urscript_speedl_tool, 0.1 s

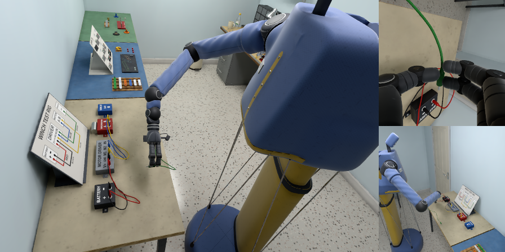R -53 893 734, 13 63 -77, 20 -77 -60, 3, tips 0 -15 158, 15 10 160, -15 11 160. Base. Camera 1017, 9 64 76, 99 -13 0

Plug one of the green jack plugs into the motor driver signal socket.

speedl(in_tool([-0.103, -0.073, -0.127, -0.68, -0.46, 1.40]), a=5)
rq_move(255)
set_thumb([0.000, 0.000, 0.000])
set_index([0.000, 0.000, 0.000])
set_middle([0.000, 0.000, 0.000])
set_base([0.000, 0.000, 0.00])
